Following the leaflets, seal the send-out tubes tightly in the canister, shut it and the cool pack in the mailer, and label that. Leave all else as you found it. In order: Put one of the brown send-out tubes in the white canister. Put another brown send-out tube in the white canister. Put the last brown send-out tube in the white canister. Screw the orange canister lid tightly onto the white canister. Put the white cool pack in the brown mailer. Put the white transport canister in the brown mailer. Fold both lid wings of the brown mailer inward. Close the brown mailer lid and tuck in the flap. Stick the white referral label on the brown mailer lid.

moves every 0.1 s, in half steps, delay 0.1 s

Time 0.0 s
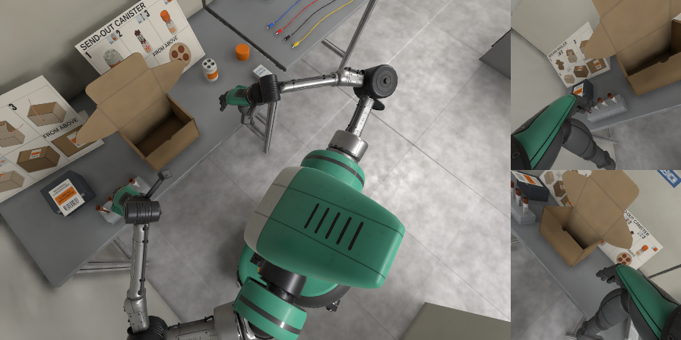C571 R490697373500600500413500549096t515488623i521606624m504606625r487607622l472604602e595661378 L420695295500600500587500451096t515512623i521394624m504394625r487393622l472396602e439684205

hold
R501500502
R501504512499506504500
R500512529496514509500
R497522544494524516500e512554513
R491534552491530521500e507572517
R482544548490532523500e497590521
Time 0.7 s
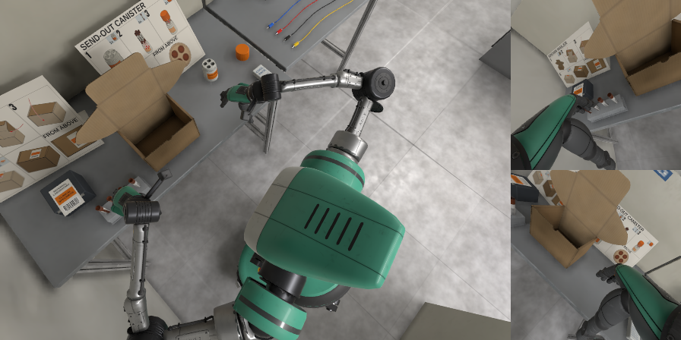C571 R490700379492600498420495559096t515488623i521606624m504606625r487607622l472604602e597672381 L420695295500600500587500451096t515512623i521394624m504394625r487393622l472396602e439684205

R469550537488530526500e488600524
R454552521489526528500e472604520 Le502500499
R442546499489520528500e459600517
R435538480490516525500e446588515 Le500502500
R436520470494510524500e442566509
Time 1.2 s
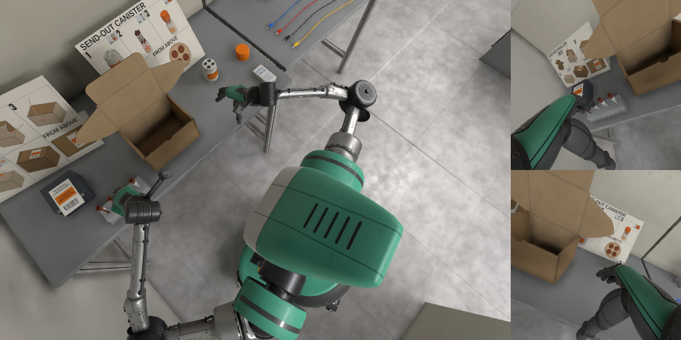C571 R479712385469595491437487576096t515488623i521606624m504606625r487607622l472604602e589696385 L420695295500600500587500452096t515512623i521394624m504394625r487393622l472396602e439683205

R449520466496506518500e454552506
R464510474497504513500e470530504
R480502487
hold
L502498499
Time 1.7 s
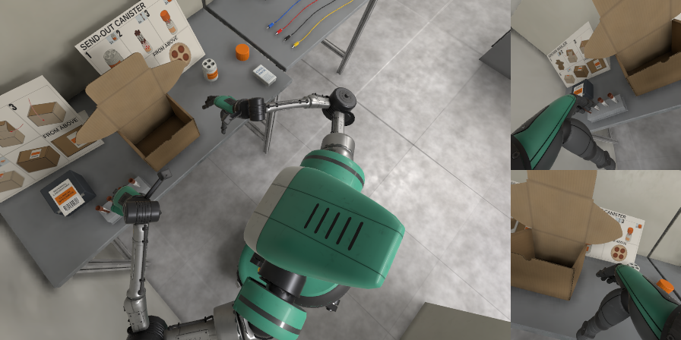C571 R468715379458590490442482580096t515488623i521606624m504606625r487607622l472604602e582703386 L419695295500600500587500451096t515512623i521394624m504394625r487393622l472396602e439684205

hold
hold
R496496524495500505500t500503501i500497501m500497500r500497500l500498501
R491496552490502509500t500505501i500495501m500495500r500495500l500497502
R487494589484504517500m500495500r500495500
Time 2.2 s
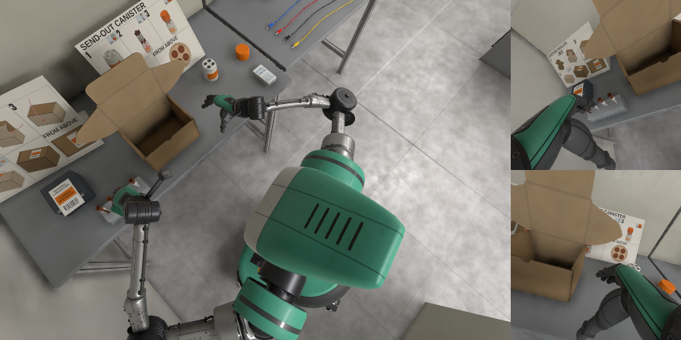C571 R467715384455588488443482580096t515491624i521603625m504604625r488604622l472603603e584702386 L420695295500600500587500451096t515512623i521394624m504394625r487393622l472396602e439684205

R484492610478504525500t500505500i500494500m500495500r500495500
R483488629473506532500t500505500m500495500r500495500l500497502
R483486637470508535500t500505501i500498500m500499500l500496502
R482486642471508537500t500514501i500494501m500496500
R482486642473508536500t500501500i500499500m500498500
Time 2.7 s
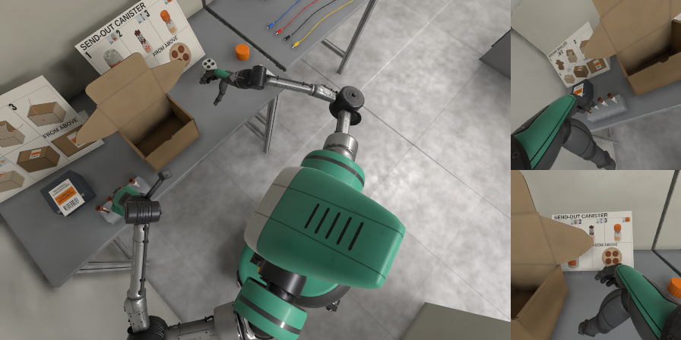C571 R462711414434570472451488586082t515500625i521596626m504598625r488597622l472598606e586702385 L420695295500600500587500451096t515512623i521394624m504394625r487393622l472396602e439684205

R480490642474508534500t500497499
R480496640475506532500
R479510630475506530500
R481524613476506527500t500499500i500501500
R485540576479504522500
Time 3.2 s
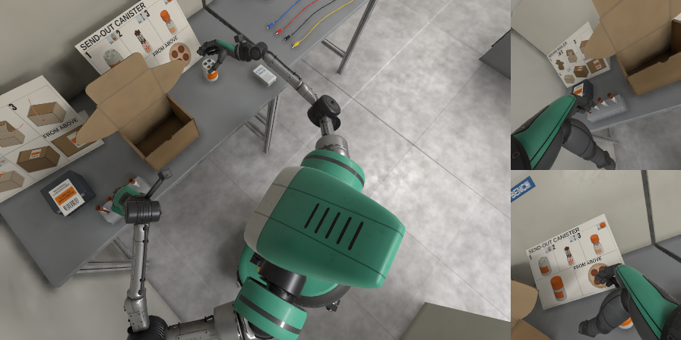C571 R457712447418543462457496590084t515498624i521596625m504596625r488597622l472598606e566714385 L420695295500600500587500451096t515512623i521394624m504394625r487393622l472396602e439684205

R490544540485504514500
R495530514492502508500
hold
hold
hold
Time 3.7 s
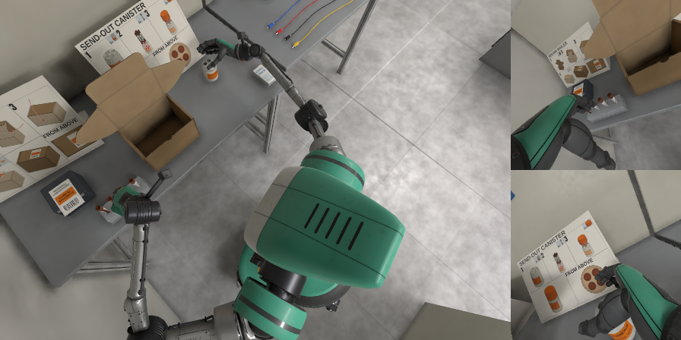C571 R456717452415534460458500591084t515497624i521597625m504596625r488597622l472598606e559717384 L420695295500600500587500451096t515512623i521394624m504394625r487393622l472396602e439684205

hold
R500500500
R502502499
R510512506
R515524510
R516536512
R512542507
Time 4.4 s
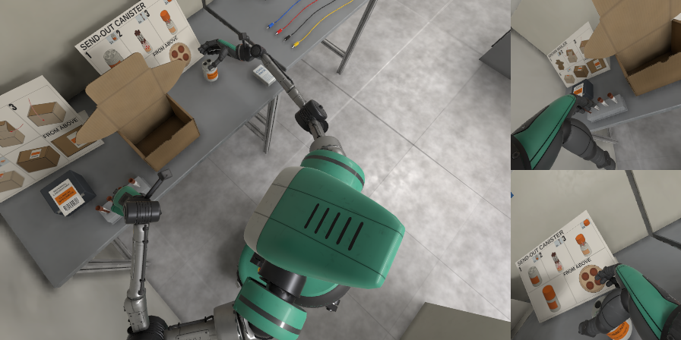C571 R458721453415534461458499591084t515497624i521597625m504596625r488597622l472598606e560719383 L420695295500600500587500451096t515512623i521394624m504394625r487393622l472396602e439684205

R505544503
R502544499
R500542500
R500536500
R500520500
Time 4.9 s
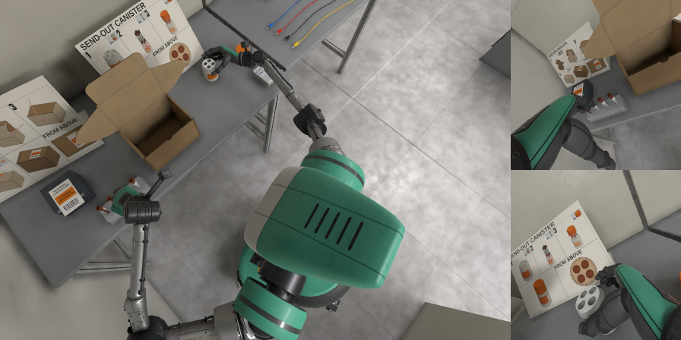C571 R459732454415534460458500591084t515497624i521597625m504596625r488597622l472598606e558722381 L420695295500600500587500451096t515512623i521394624m504394625r487393622l472396602e439684205

R500508500
hold
hold
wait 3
R502496499
hold
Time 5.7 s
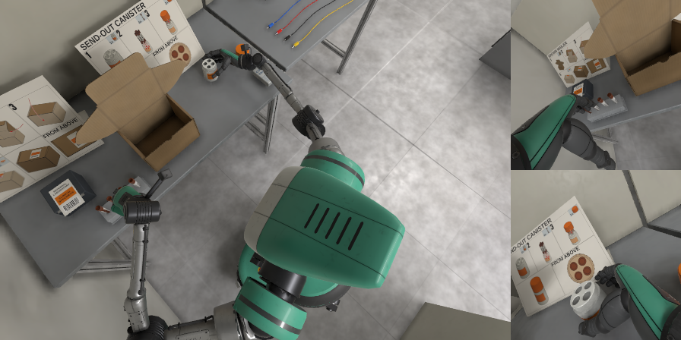C571 R459734454415534460458500591084t515497624i521597625m504596625r488597622l472598606e558723381 L420695295500600500587500451096t515512623i521394624m504394625r487393622l472396602e439684205

hold
R500500500
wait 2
Lm500501500
Li498500500m500515500r500508501l500501501
Li496500500m500547485r500538496l502520507
Li495500500m501555465r502563471l505552498
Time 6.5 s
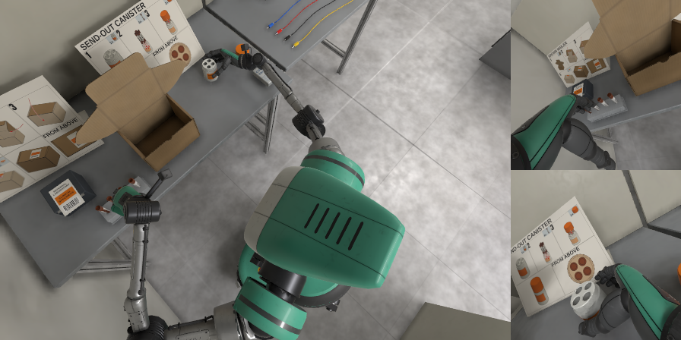C571 R459733454415534460458500591084t515497624i521597625m504596625r488597622l472598606e558722381 L420695295500600500587500451096t515512623i520394624m504404625r488399622l472397603e439684205

Lm502541453r502553450l507562471
Li498500500m502517465r502525452l505540452
Lr501504474l502513463
Ll500500483
Lr500500498
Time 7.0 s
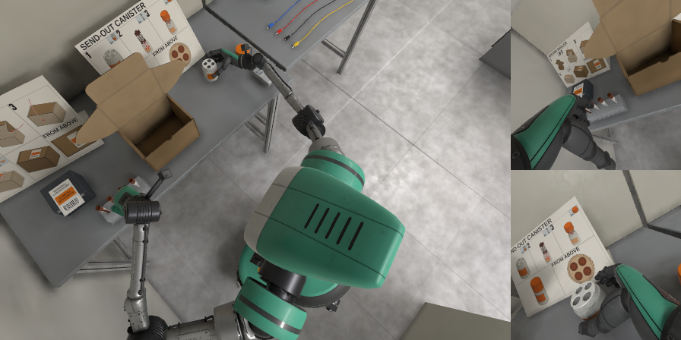C571 R459733454415534460458500591084t515497624i521597625m504596625r488597622l472598606e558722381 L420695295500600500587500451072t515512623i515395624m506456575r490460568l478462563e439684205

Rt500506500i500494500m500494500r500495500l501498501 Lt500495501i500505501m500500499r500500498l500499497
Rt500512500i500489500m500489500r500489500l501493503 Lt500489502i500511502
Rt500512500i500488500m500488500r500488500l501492503 Lt500488501i500512501
Rt500498500i500488500m500488500r500488500l500489502 Lt500487500i500513500
Ri500488500m500488500r500488500l500489501 Lt500490500i500511500l501500500
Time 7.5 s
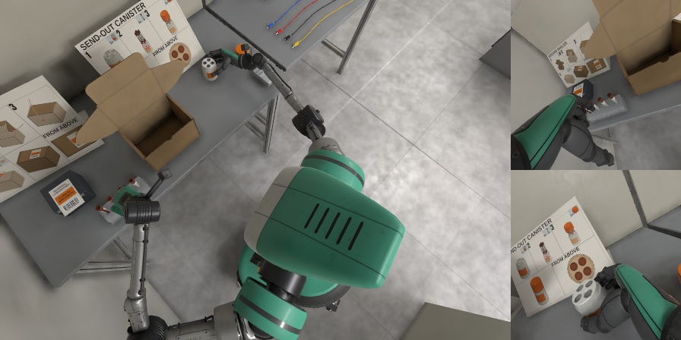C571 R459733454415534460458500591062t515508624i521585625m504585625r488586622l473590609e558722381 L420695295500600500587500451054t515501625i515407626m506457574r490460566l478461559e439684205

Ri500488500m500501500r500488500l500488500 Lt500489500i500512500
Rt500509500i500499500m500501500r500496500l500495500 Lt500488500i500512500
Rt501525499i500496499m500498499 Lt500489500i500512500
Rt502537495i499490497m500492498 Lt500490500i500505500
Rt502535494i499482496m500492498r500493499 Lt500497500
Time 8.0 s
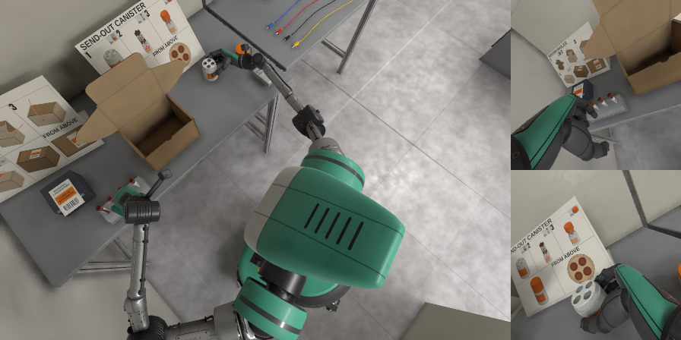C571 R459733454415534460458500591057t515508625i521579625m504580625r487577622l473578609e558722381 L420695295500600500587500451027t515483625i515426626m506457574r490460566l479461559e439684205

Rt502535493i499477495m500488498l500498500 Lt500494499i500509499m500500499r500500499
Rl500496500 Lt500499500i500503500m500500501r500500501
Rt501535493r501492498 Lt500494499i500505499m500499500r500499500
Lt500499500i500498500m500500501r500500501
L485504500
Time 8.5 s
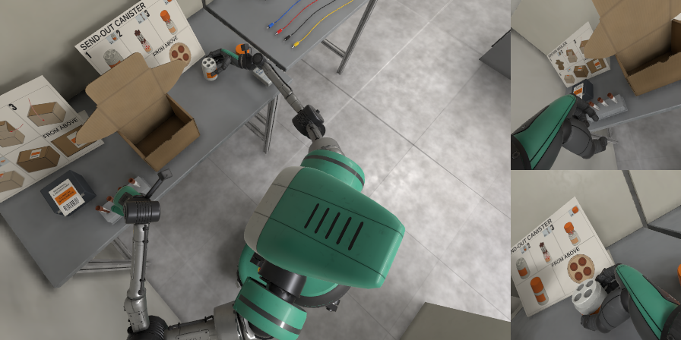C571 R459733454415534461458499591055t516508625i520578625m504579625r487576622l473575609e558722381 L420695295500600500587500451018t515477624i516431625m506456574r490460566l479461559e439684205

L461512500
R500486500 L428522503t500501500
R500462500e513482511 L398526505
R501440498t500536493e518478514 L377526504
R503434495499498502500 L367522505
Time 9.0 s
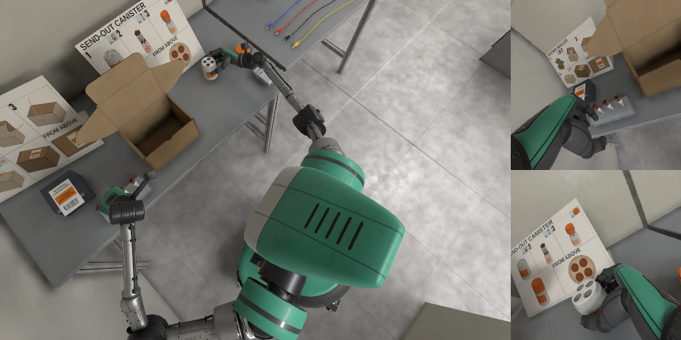C571 R459731454415534460458500591055t516508625i520578625m504578625r487575621l473575609e558721382 L407699295500600500587500451019t515477624i516429625m506457575r490460567l479461559e439686206

R504432476495492505500 L369522504
R505428449492486508500 L377526504502500501500e496498538
R503426420494482510500 L405536503
R500426394496480507500t499536493i500479496 L443544503
R492428380496480507500 L476544502
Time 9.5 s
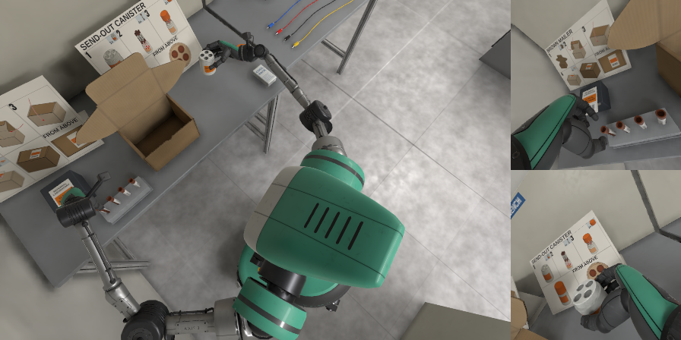C571 R459713445416528453451501587055t516508625i520578625m504578625r487575621l473575609e566719383 L376706296501600500587499451020t515478624i516429625m506457575r490460567l479461559e437686215

R485434374497480505500e544492501
R474442372497478503500e528488503 L499506498
R468448372498478501500
R457454373498478501500
R449458373500478500500 L500498500
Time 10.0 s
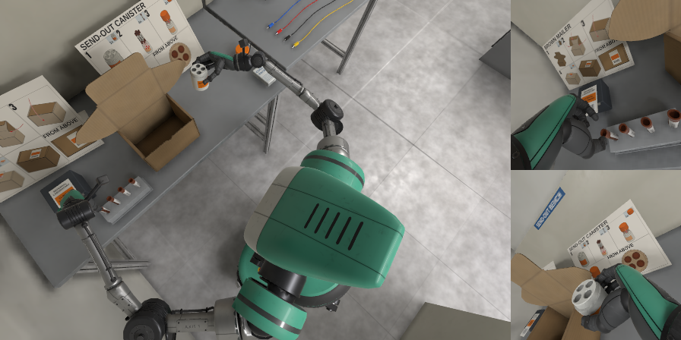C571 R455698413425525439437501578055t515507625i520577625m504578625r487575621l473575609e575717384 L373711296500600500587500451020t515478624i516429625m506457575r490460567l479461559e437689215

R439466374500478500500
R434472377500478500500
R430480378500478500500
R426486381502478499500
R425494382504480499500
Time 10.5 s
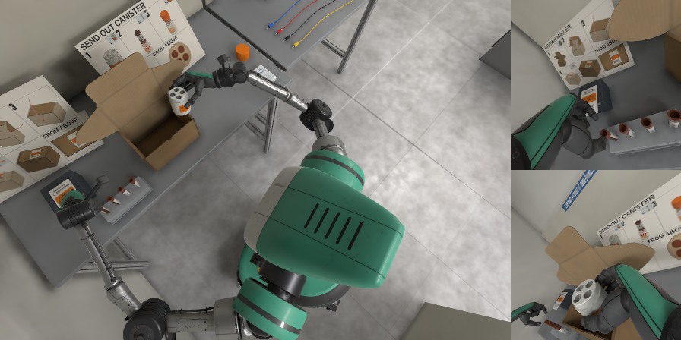C571 R438690379439525425423501563055t515507625i520577625m504578625r487575621l473575609e558718383 L373711296500600500587500451020t515478624i516429625m506457575r490460567l479461559e437689215

R422502380506482498500e415502484
R422510380506482498500e416500479
R425516382508482498500
R431520390508484498500
R441522404508488498500
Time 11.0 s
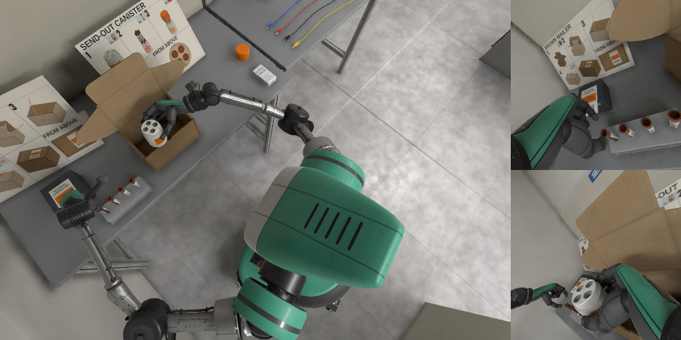C571 R419692349453530417413500549055t515507625i520577625m504578625r487575621l473575609e536719377 L373711296500600500587500451020t515478624i516429625m506457575r490460567l479461559e437689215

R455520427506492498500
R472514452506496498500t499537493r500494499
R485506475504498499500
hold
hold
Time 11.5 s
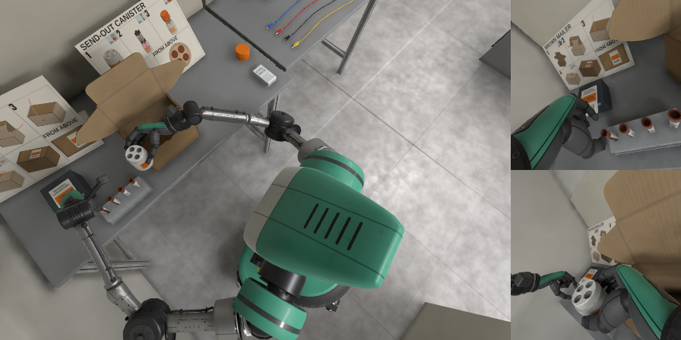C571 R411696335458534416410499544055t514507625i520577625m504578625r487576621l473575609e528719373 L373711296500600500587500451020t515478624i516429625m506457575r490460567l479461559e437689215

R502500499
hold
L501502498
L504514493
L508528490
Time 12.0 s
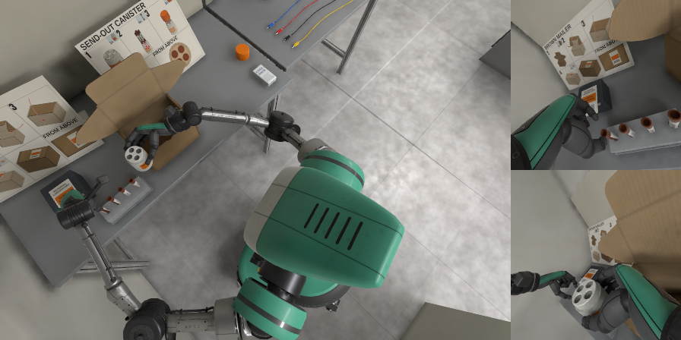C571 R411696334458534416410499544055t514507625i520577625m504578625r487576621l473575609e529719373 L373712296500600500587500451020t515478624i516429625m506457575r490460567l479461559e437690214

L506538490
L503536495
L499524498
hold
hold
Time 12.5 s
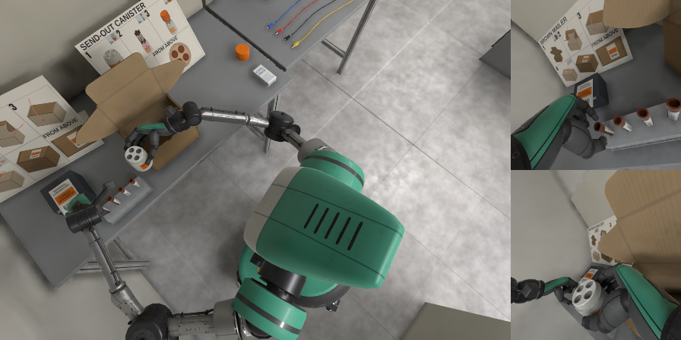C571 R411696334458534416410499544055t514507625i520577625m504578625r487576621l473575609e529719373 L374719294500600500587500451020t515478624i516429625m506457575r490460567l479461559e438693212

hold
Rt501537493
hold
L502498499
L502496499
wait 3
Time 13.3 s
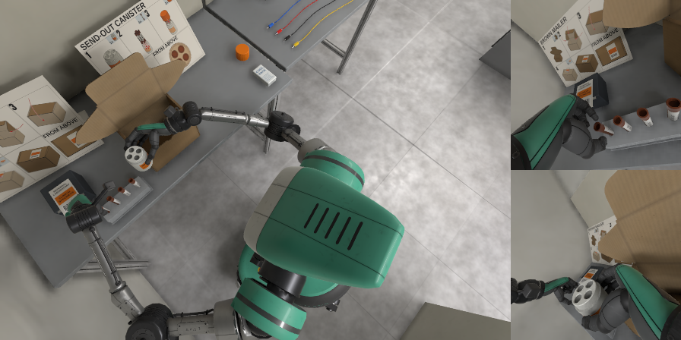C571 R411696334458534416410499544055t514507625i520577625m504578625r487576621l473575609e529719373 L374719294500600500587500451019t515477624i516429625m506457575r490460567l479461559e438693212

Lt500498500i500501500
Lt500492500i500507500
Lt500489500i500510500
Rt502537493 Lt500495500i500506500
Lt501492498i501508498m500500498r500500498l500500499
Lt502481493i503518493m500500497r500500497l500500498
Lt503470488i505528487m500500497r500500497l500500497
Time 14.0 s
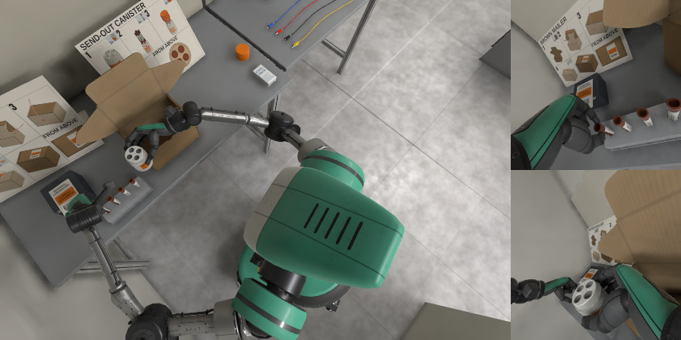C571 R411696334458534416410499544055t514507625i520577625m504578625r487576621l473575609e529719373 L374719294500600500587500451006t515469624i516438625m506457574r490460566l479461559e438693212

Lt503470487i505529486m500500497r500500497
Lm500500497r500500497l501499498
Lm500500497r500500497l501499498
L500496500m500500497r500500497l501499498
L500474500m500500497r500500497l500500498
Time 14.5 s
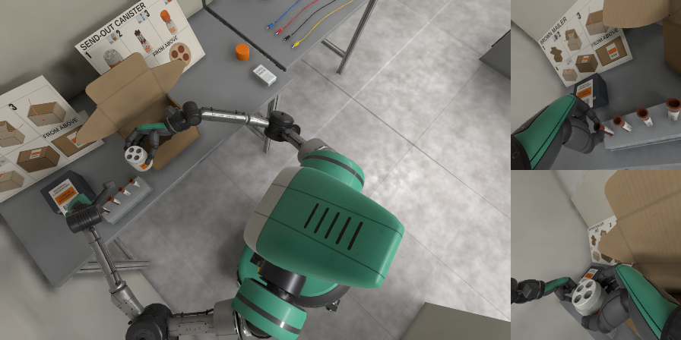C571 R411696334458534416410499544055t514507625i520577625m504578625r487576621l473575609e529719373 L374719294500600500587500451003t516466623i516439624m507456569r490460561l479460555e438693212

L502448499
L502430499498502501500i505529486m500500497r500499497l500500498e499462511
L504428501497504503500e498460515
L511424509491508506500
L524420518486514510500m500499498r499499499l500499499
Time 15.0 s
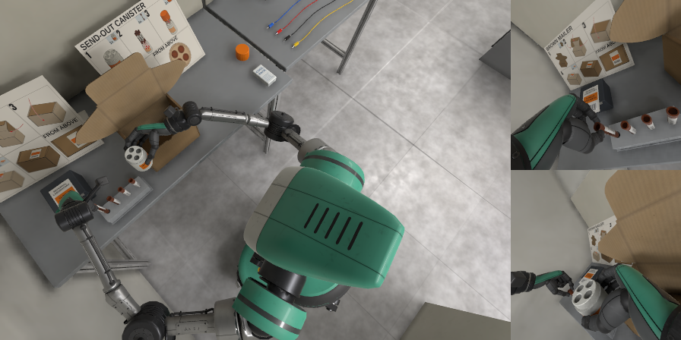C571 R411696334458534416410499544055t514507625i520577625m504578625r487576621l473575609e529719373 L374705294499600499586501450003t516465623i517439625m507456565r490459557l479460552e437685215

L545412537488518509500
L562406554491518505500
L574406567498516501500r500498499l500499499
L576408573501516498500
L574410575505514495500
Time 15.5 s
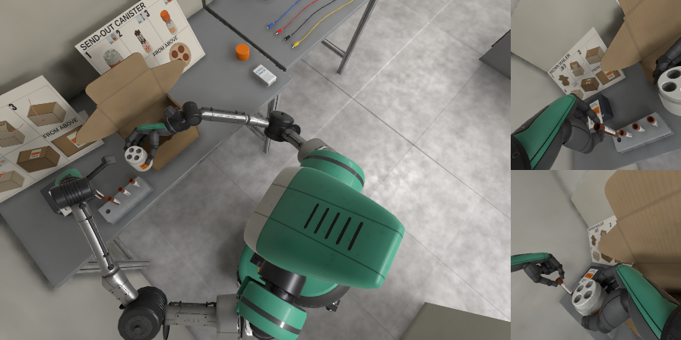C571 R411696335458534416410499544055t514507625i520577625m504578625r487576621l473575609e529719373 L387683306493600493579501438003t516465623i517439625m507455563r490458556l478458551e439674228

L570408576506514492500e528440571
L566408575506512492500
L559414573507512494500
L550436563507510494500
L536462548507510494500
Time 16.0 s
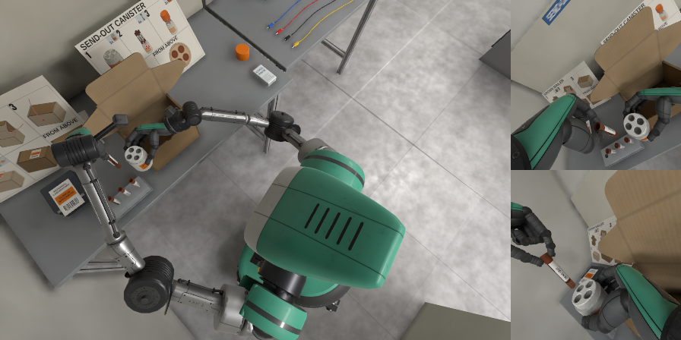C571 R411696334458534416410499544055t514507625i520577625m504578625r487576621l473575609e529718373 L404661325499600498571499430003t516465623i517439625m507455563r490457556l478458551e448660246

L517498526
L507524511504504499500
L500526500
hold
hold
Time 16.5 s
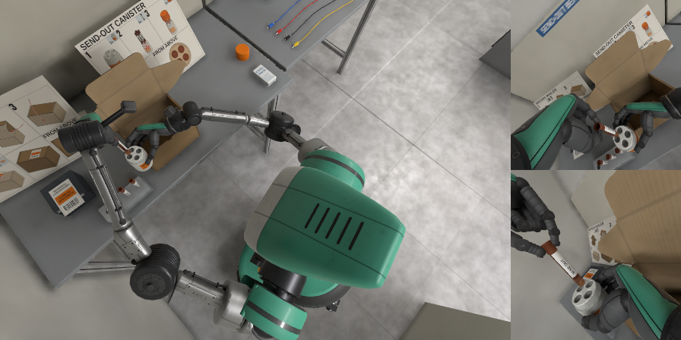C571 R411696334458534416410499544055t514507625i520577625m504578625r487576621l473575609e529718373 L407662330501600501568500427003t516465623i517439625m507455563r490457556l478458551e447662247

hold
hold
L502492499
L500484500
L502478499
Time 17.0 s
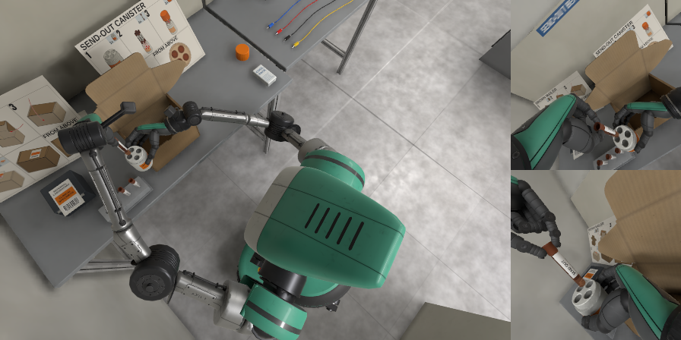C571 R411696334458534416410499544055t514507625i520577625m504578625r487576621l473575609e529718373 L407661331501600501568500427003t516465623i517439625m507455563r490457556l478458551e448661248

L502480499
L502486499
hold
hold
hold
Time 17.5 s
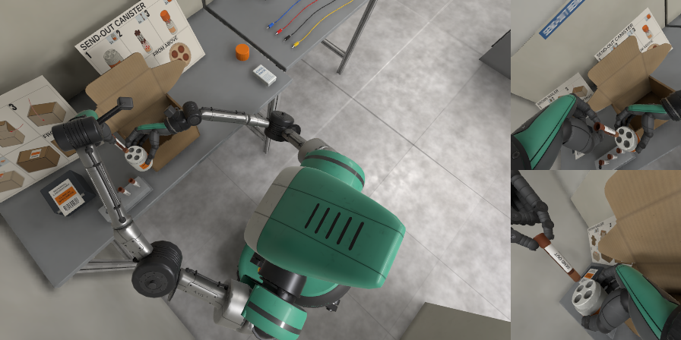C571 R411696335458534416410499544055t514507625i520577625m504578625r487576621l473575609e529718373 L407658331501600501568500427003t516465623i517439625m507455563r490457556l478458551e450659249

L504506499
L508514498t505472487
L508512498
hold
L501500498499500498500
hold
